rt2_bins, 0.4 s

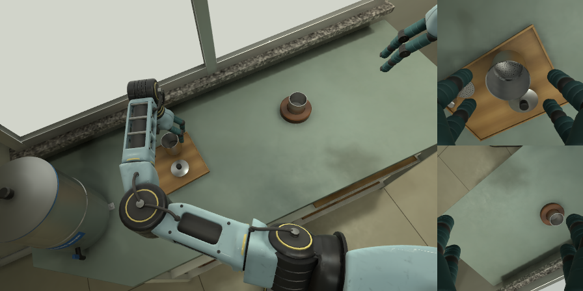R 474 38 421, 0 0 -100, 0 100 0, 112, tips 19 -66 131, 19 66 131, -19 66 131, -19 -66 131. L 379 630 110, 0 0 -100, 17 -99 0, 76, tips 19 46 131, 19 -47 131, -19 -47 131, -19 46 131. Base. Camera 22 300 864, 41 19 -89, 22 -97 -10

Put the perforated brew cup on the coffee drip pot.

0 128 128 128 128 128 128 0 128 128 128 128 128 128 128 128 128 128 128 128 128 128 123 128 128 128 94 128 124 128 128 132 128 128 132 128 128 125 128 128 128 128
